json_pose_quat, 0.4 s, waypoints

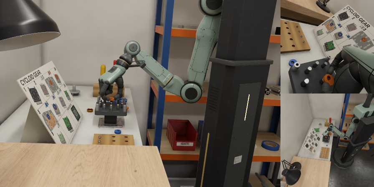R 259 383 108, 0 0 -100, -17 99 0, 12, tips 23 33 129, 24 76 130, 8 53 80, -13 50 71. Base. Camera -864 949 487, 81 -52 -26, -52 -85 7
{"arm": {"position": [0.259, 0.383, 0.108], "rotation": [0.001, -0.083, 0.997, 0.000], "gripper": 0.012, "thumb": [0.023, 0.033, 0.129], "index": [0.024, 0.076, 0.130], "middle": [0.008, 0.053, 0.080], "ring": [-0.013, 0.050, 0.071]}, "base": [0.000, 0.000, 0.000]}

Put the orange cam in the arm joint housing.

{"arm": {"position": [0.256, 0.382, 0.106], "rotation": [0.010, -0.099, 0.995, 0.005], "gripper": 0.010, "thumb": [0.023, 0.034, 0.128], "index": [0.023, 0.073, 0.129], "middle": [0.008, 0.053, 0.081], "ring": [-0.013, 0.049, 0.073]}}
